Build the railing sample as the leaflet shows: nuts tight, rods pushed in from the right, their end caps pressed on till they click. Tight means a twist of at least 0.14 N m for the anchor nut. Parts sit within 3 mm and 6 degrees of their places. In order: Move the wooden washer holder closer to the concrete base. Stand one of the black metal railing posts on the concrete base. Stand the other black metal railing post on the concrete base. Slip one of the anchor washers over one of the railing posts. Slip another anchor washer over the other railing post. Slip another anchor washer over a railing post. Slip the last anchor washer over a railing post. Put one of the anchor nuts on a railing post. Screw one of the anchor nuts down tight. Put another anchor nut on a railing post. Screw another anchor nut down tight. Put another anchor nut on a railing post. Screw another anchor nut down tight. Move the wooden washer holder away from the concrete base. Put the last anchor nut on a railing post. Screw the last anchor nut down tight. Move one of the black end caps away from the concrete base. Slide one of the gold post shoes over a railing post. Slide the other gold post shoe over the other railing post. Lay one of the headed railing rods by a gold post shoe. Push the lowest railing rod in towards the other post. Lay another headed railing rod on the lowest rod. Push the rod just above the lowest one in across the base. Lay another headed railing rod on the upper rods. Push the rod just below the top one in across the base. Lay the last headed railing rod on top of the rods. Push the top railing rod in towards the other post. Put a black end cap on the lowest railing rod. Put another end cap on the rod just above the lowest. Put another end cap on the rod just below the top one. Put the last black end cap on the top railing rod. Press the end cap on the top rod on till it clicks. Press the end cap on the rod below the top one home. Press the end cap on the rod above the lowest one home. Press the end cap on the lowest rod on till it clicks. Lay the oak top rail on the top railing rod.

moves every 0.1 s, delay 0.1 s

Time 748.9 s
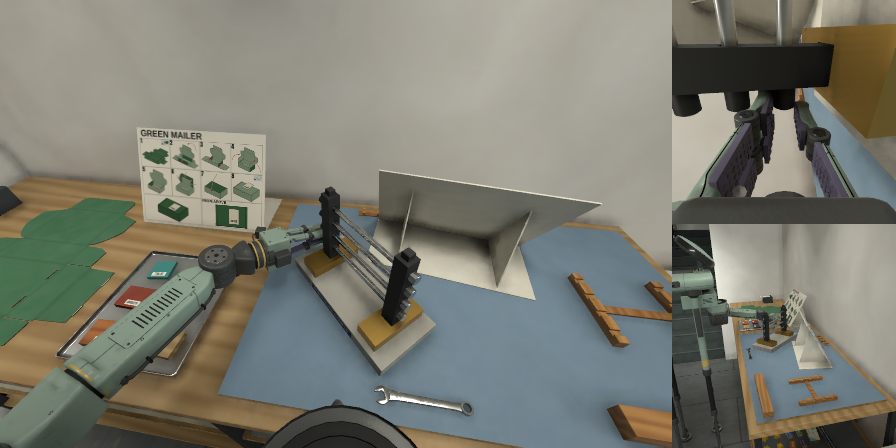C542 R491613369581517556486598490018e414592249

R499499499
R494498496
R490495492
R491485492
R496475495
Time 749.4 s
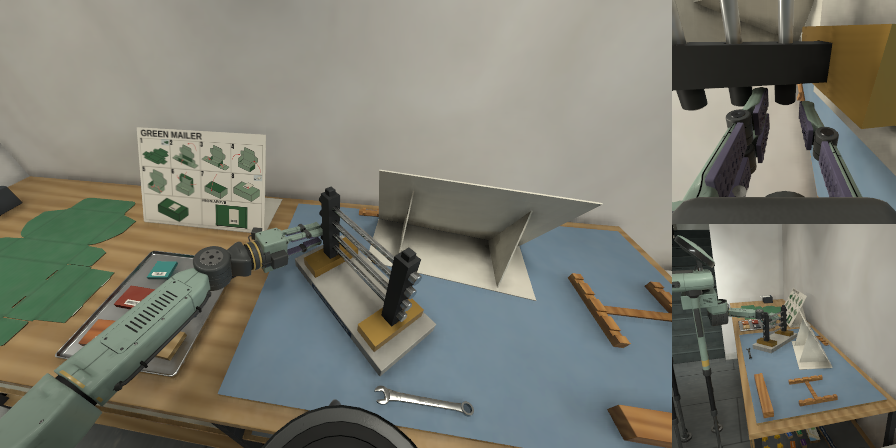C542 R489612367580517557486598490029e414591246

R503477500
R508486505
R510494507
R508499506
R505501503
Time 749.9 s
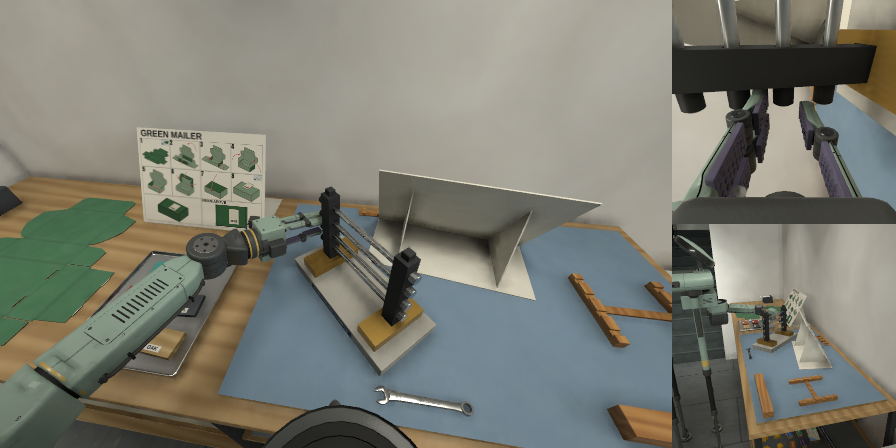C542 R490603367580518557486598490029e413585247

hold
hold
R500500500500500500485
hold
hold
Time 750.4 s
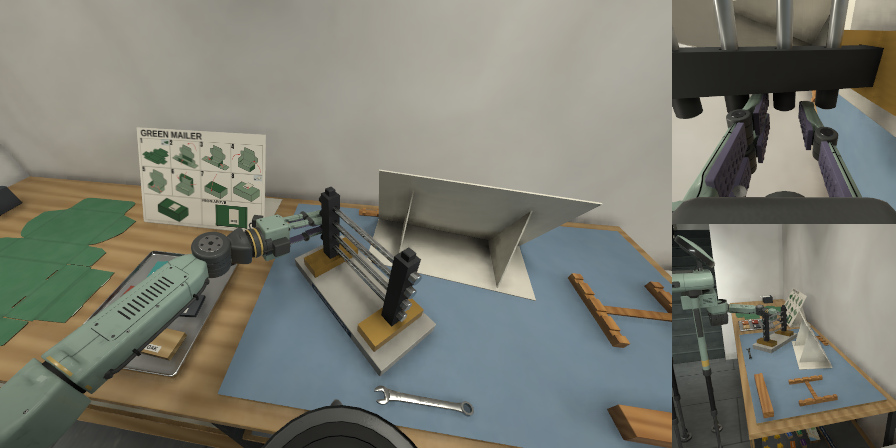C542 R491603368580518557486598490026e413585248

hold
hold
hold
R499500500500500500492
hold
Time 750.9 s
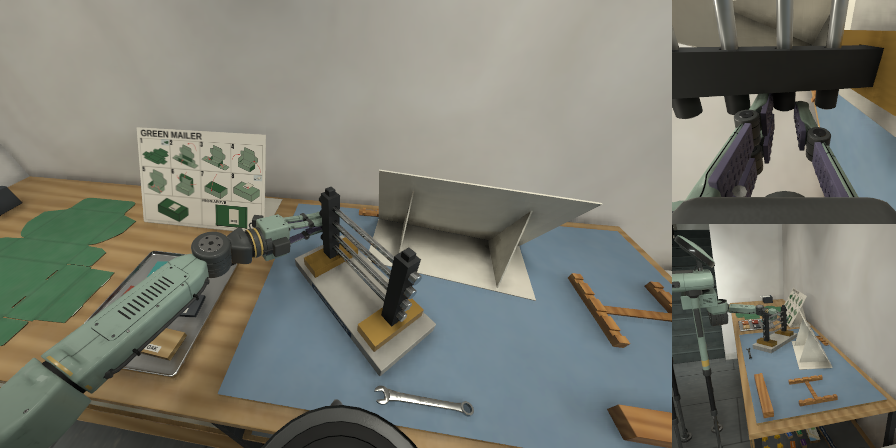C542 R491603368580518557486598490018e413585248

hold
hold
R500500500500500500504
hold
hold
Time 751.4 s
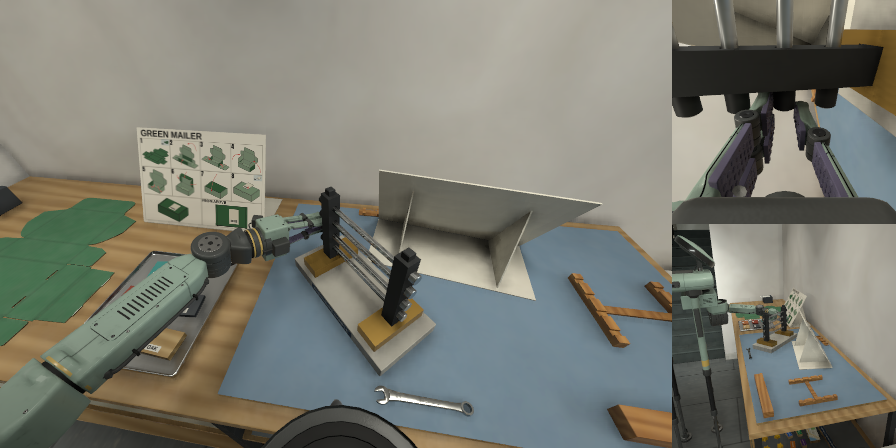C542 R491603368580518557486598490018e413585248

R499500501
R498500503
hold
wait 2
R499500501500499500510
R498499499
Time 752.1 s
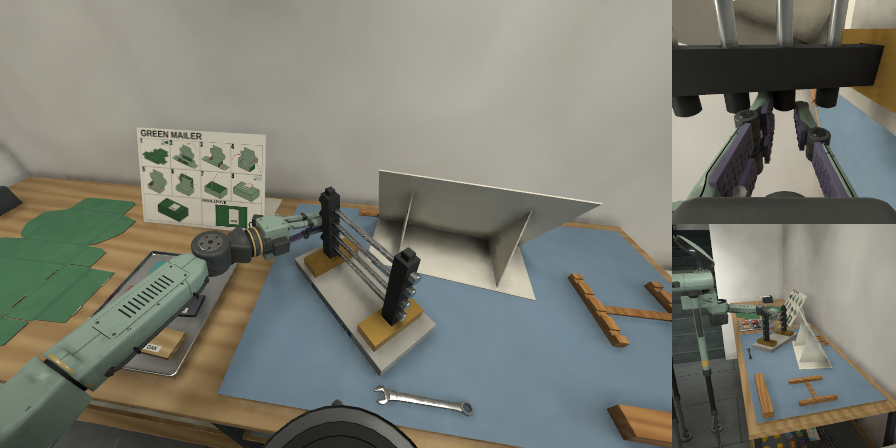C542 R491603369581518556486598490018e413585248

R493498496
R490495492
R491485492e499486489
R495475495e499480493
R503477501
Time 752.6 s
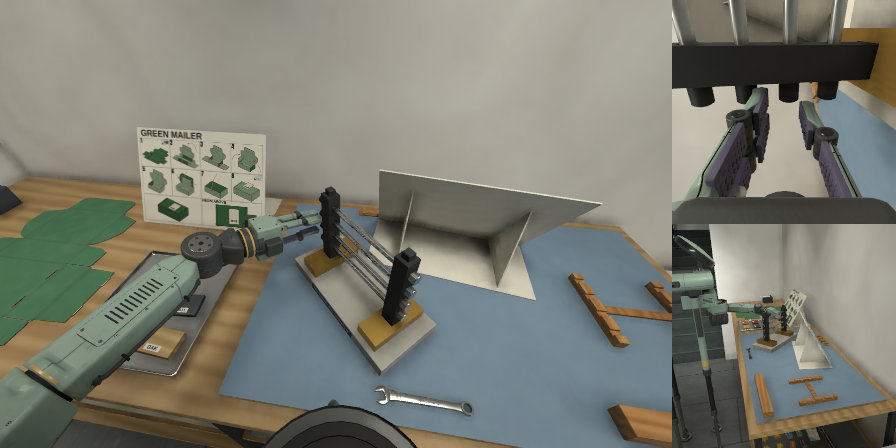C542 R488600366580517557486598490028e413582244

R508485505
R510494506
R508499505
R504501503
R501500502
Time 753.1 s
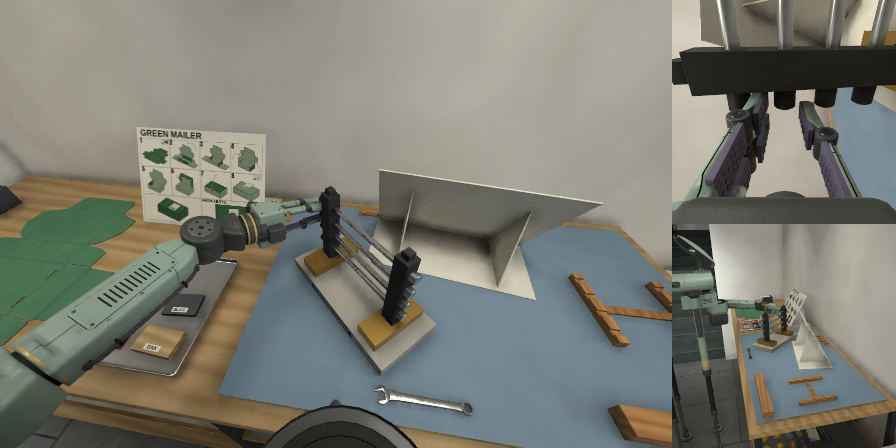C542 R491593368580518557486598490028e413577247

hold
R500500500500500500485
hold
hold
hold
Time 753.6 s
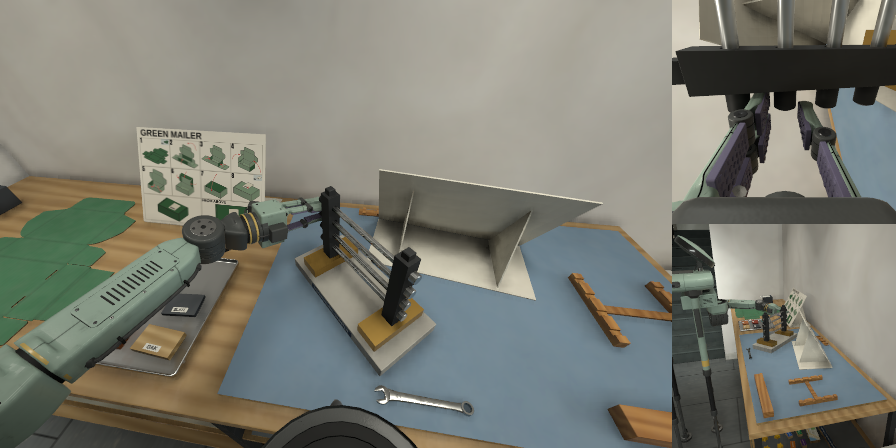C542 R491593368580518557486598490023e413577248

hold
hold
R500500500500500500492
hold
hold
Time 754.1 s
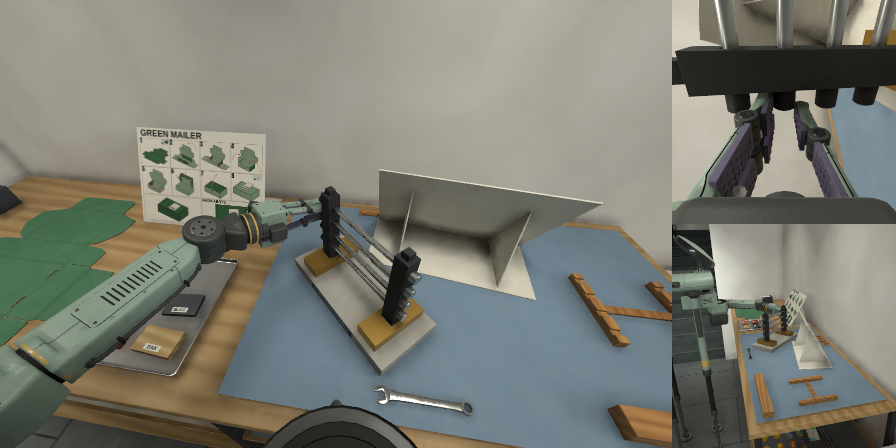C542 R491593368580518557486598489018e413577248

hold
R500500500500500500504
hold
hold
R499500501
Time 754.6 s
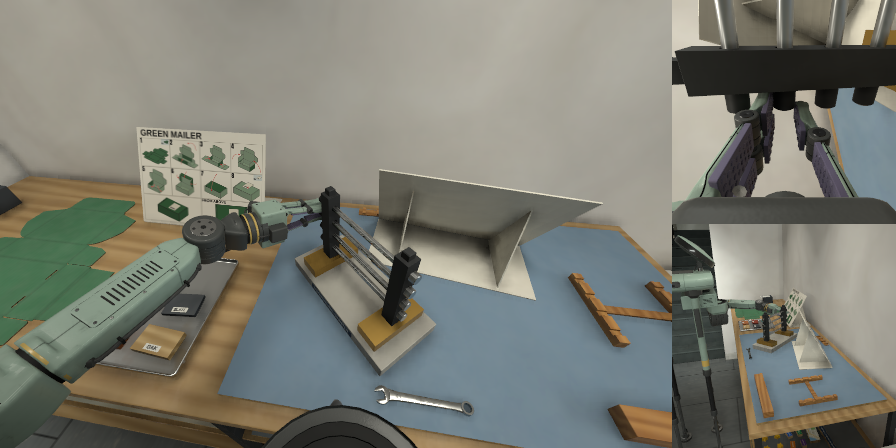C542 R491593368580518557486598489018e413577248

R498500503
hold
hold
hold
R499500500500500500510
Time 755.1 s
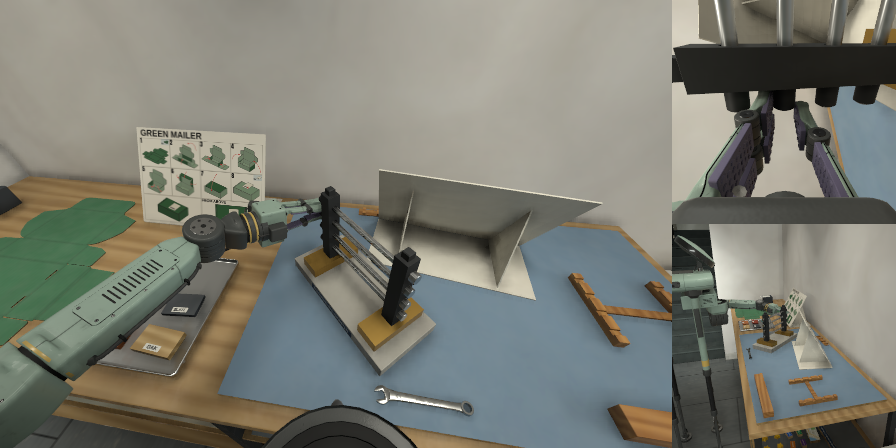C542 R491593369580518557486598489018e413577248

R499499499
R494498495
R490495492
R491485492
R495475495
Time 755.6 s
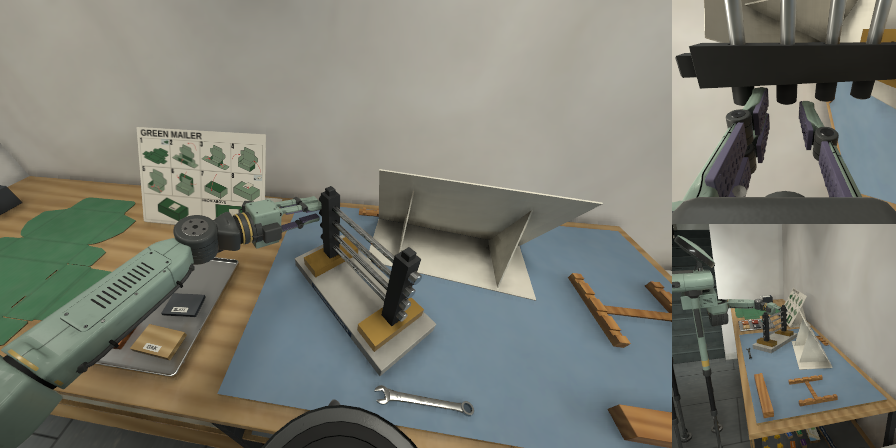C542 R488591366580518557486598489028e413577246

R503477501
R509486505
R510494507
R508499506
R504501503501499500500
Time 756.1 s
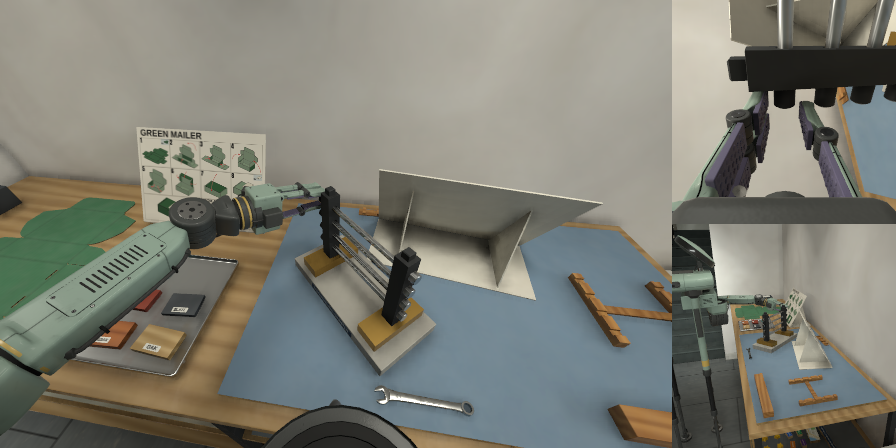C542 R490583367581518556486598489028e413571247

hold
R500500500500500500500
R500500500500500500486
R500500500
hold
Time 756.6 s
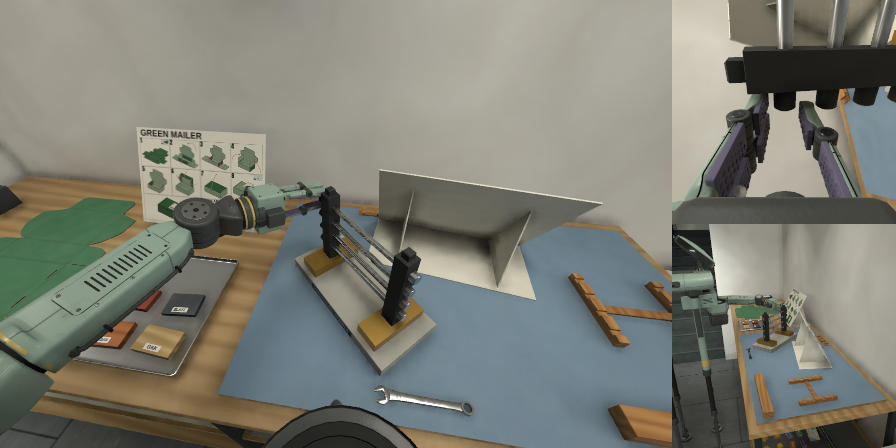C542 R491583368580518557486598490026e413571247

hold
hold
R500500500500500500491
hold
hold
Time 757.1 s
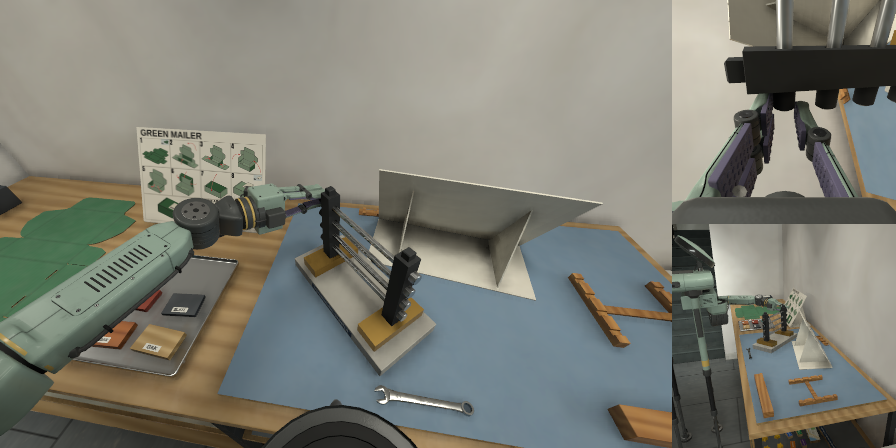C542 R491583368580518557486598490019e413571247

hold
hold
R499500502
R498500503
R498500502
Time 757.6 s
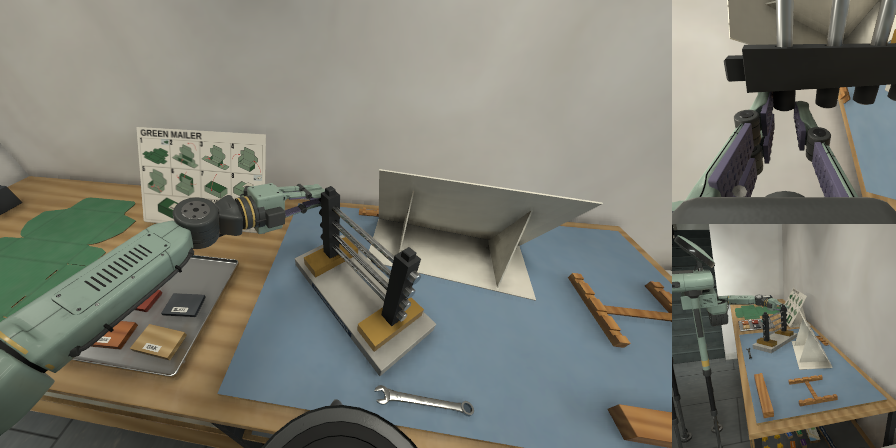C542 R491583369580518557486598490018e413571248

hold
hold
R499500501500500500510
R499500500500500500509
hold
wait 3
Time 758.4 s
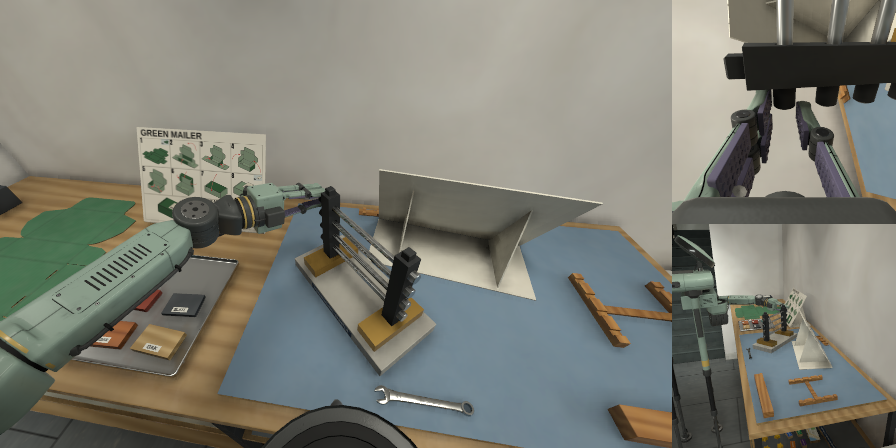C542 R491583369580518557486598490026e413571248

hold
hold
R494499495
R488497491501500501500
R487497491505502505500
R490498493510504508500
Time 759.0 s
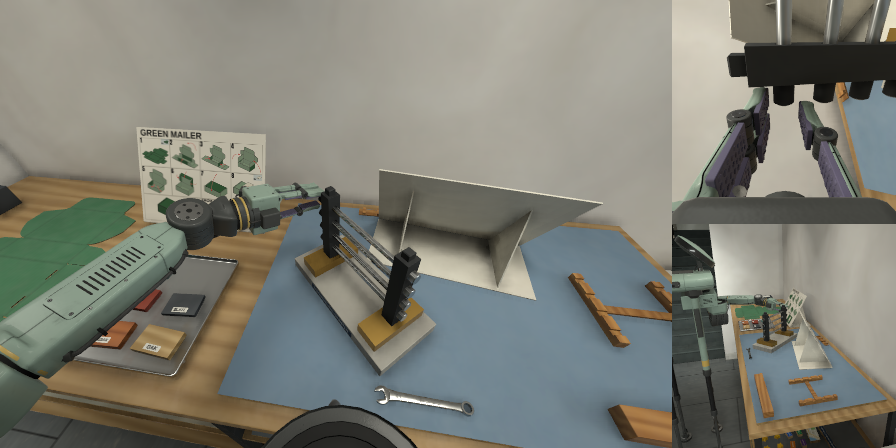C542 R488582367580518557485598490028e413571245

R492499495512504510500
R493499496513505512532
R494499497513505512500
R495499497512505512500
R495499496512505512500
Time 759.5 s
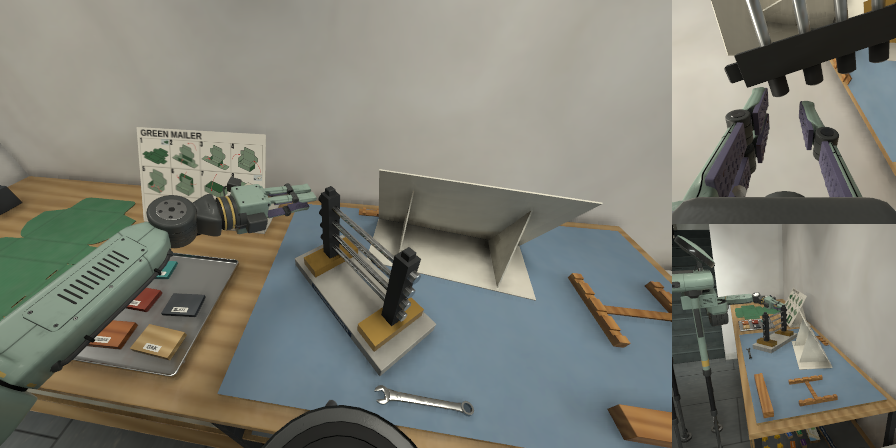C542 R484581364581521555466593514031e413575243

R494498496513505512500
R494499496512505513500
R495499496511505513500
R495498496512505513500
R495498495512505513500
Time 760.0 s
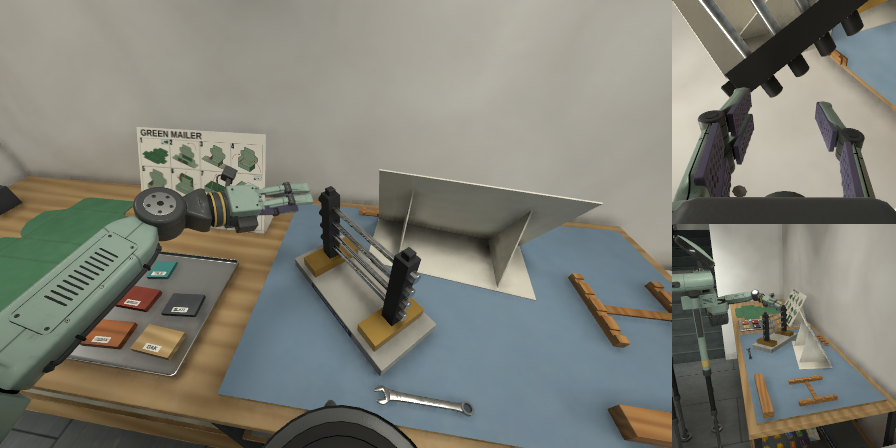C542 R481581362580528553448577538060e413575242

R496497495511505513500
R497497494511506513500
R498496494511506513500
R500496495510506514500
R503497495510506514500
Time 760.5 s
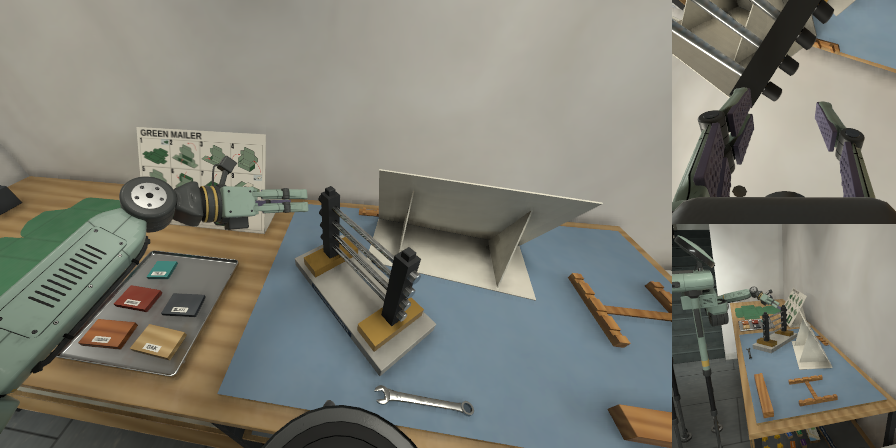C542 R479579359577536552437551558060e413575240

R506497496510507513500e501488502
R507498497509507514500e501487504
R507498498509507514500e500491503
R507499498510507514500
R507500498509507513500
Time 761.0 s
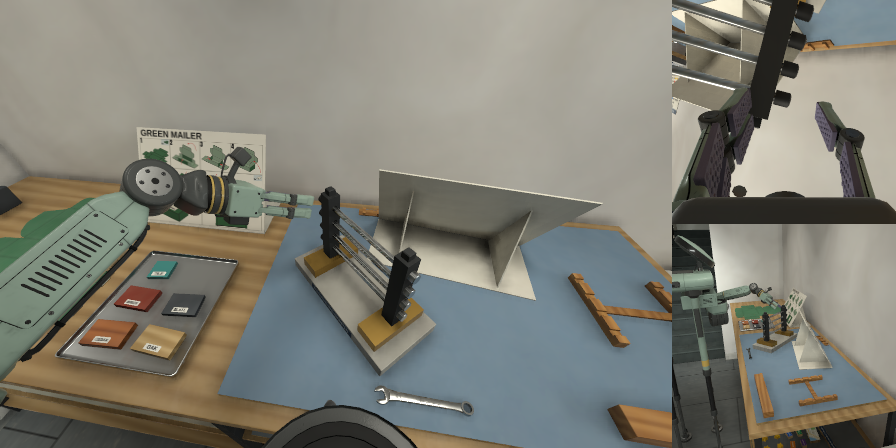C542 R482578357573547550436521573060e413570241

R507501499507507512500
R505502499505506509500
R502502499503503505500
hold
hold
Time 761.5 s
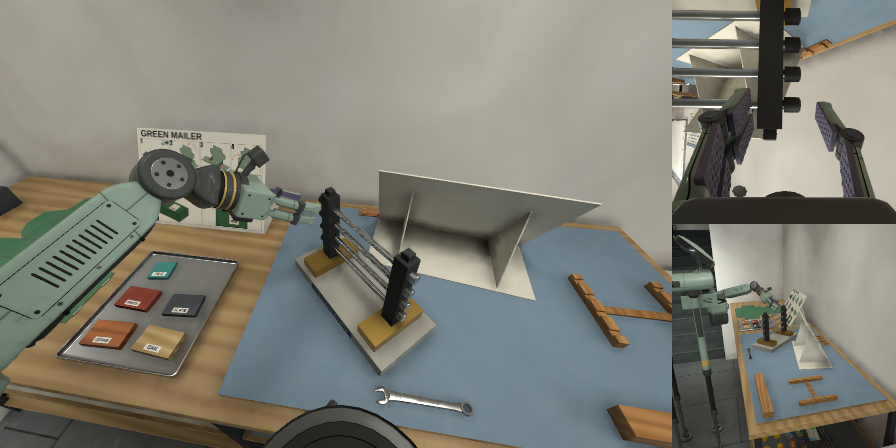C542 R484579356568555548442500581060e414567243

R498493496499502500500
R495484492498504500500
R494472485497506500500
R497464477495509500500
R510463471494511501500
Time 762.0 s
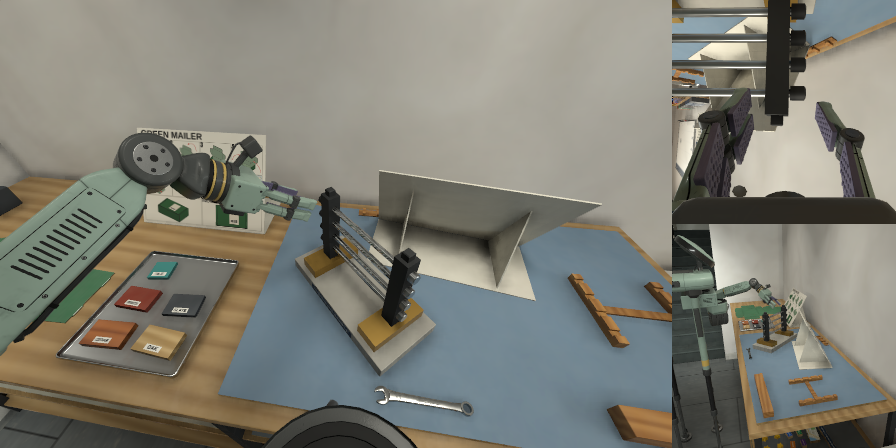C542 R483572352571556543446502584060e414565243

R525469469494512502500e505476507
R537479471493512503500
R544487472493513503500
R548494474493513504500
R550499477494513504500
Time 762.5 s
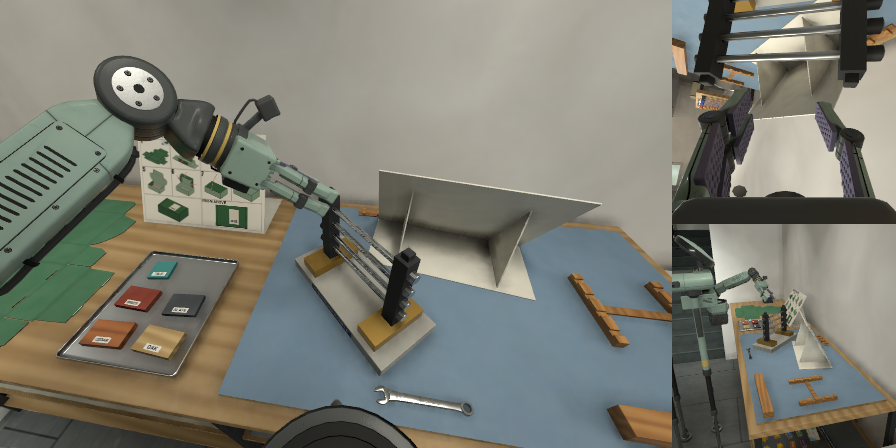C542 R494558338575562523463510592060e416554248

R551503478494513505500e510480529
R549505480494513505500e513478532
R549507481494513505500e514487541
R550509481494514506500e516496552
R550510482494513506500e520501558
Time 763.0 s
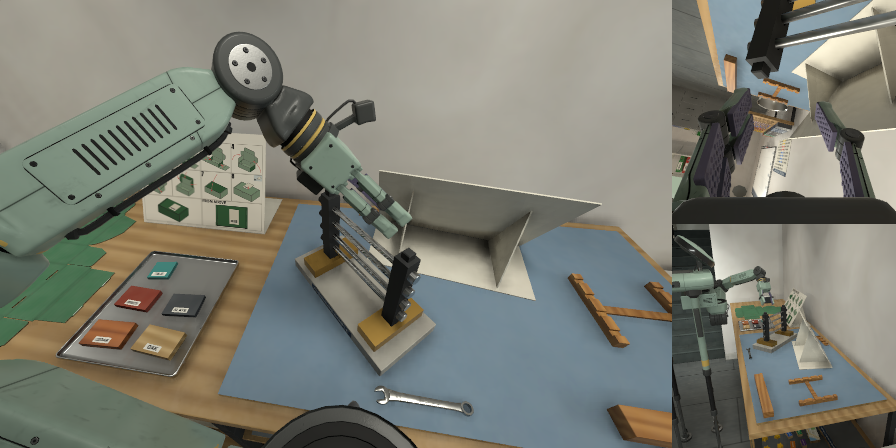C542 R524559325570571495487519597060e422544266

R549510483495512506500e526497556
R548511482495513507500e532499557
R548512482495512507500e538503558
R549513484496511507500e544504556
R549514484496511507500e551506554
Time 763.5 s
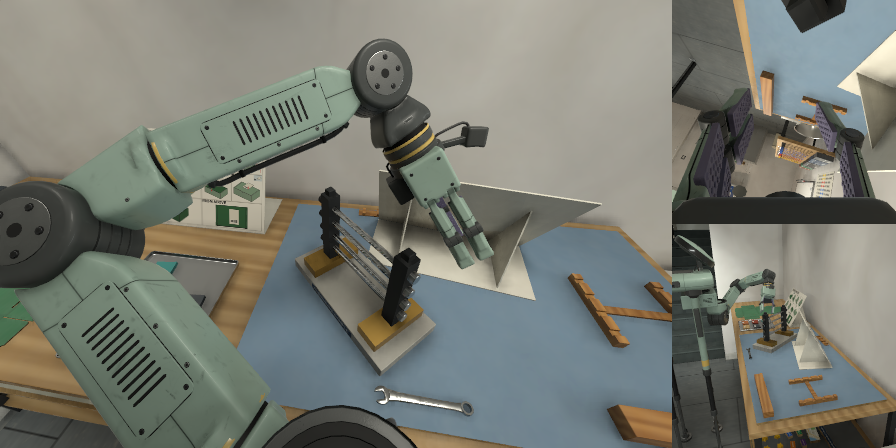C542 R551565315555578471508529595060e438544297

R548514484496511508500e555504547
R547514484497510508500e559507542
R549516483498509508500e563502535
R548517485498508508500e562497525
R547516484499508508500e566504522
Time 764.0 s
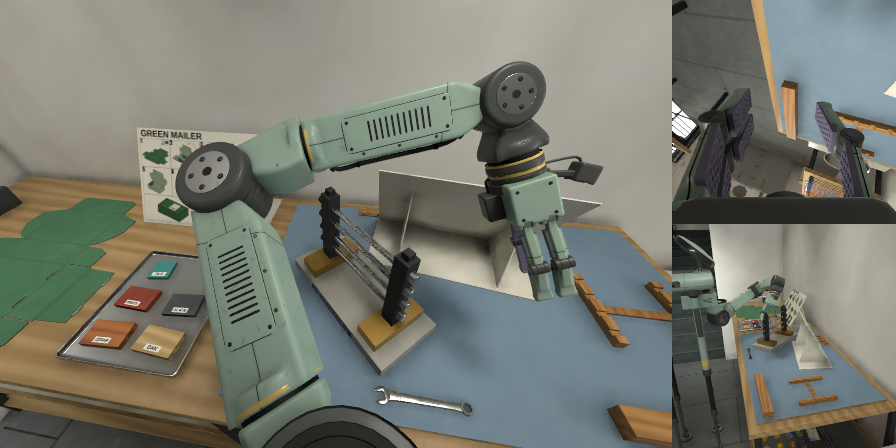C542 R578573306535583456521538590060e470546323

R547517484499507509500e568507517
R547518485500506509500e566500508
R548518484501506509500e567497501
R547518484503505509500e565495494
R547520484504504509500
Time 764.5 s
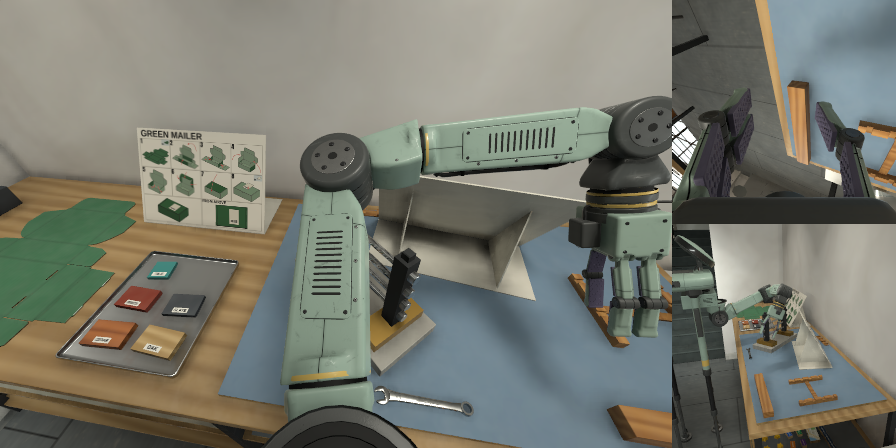C542 R604583297513586451526544586060e507547330

R546520484505503508500
R545520484507502508500
R545521484509501508500
R545521483510500508500
R544523482512500508500
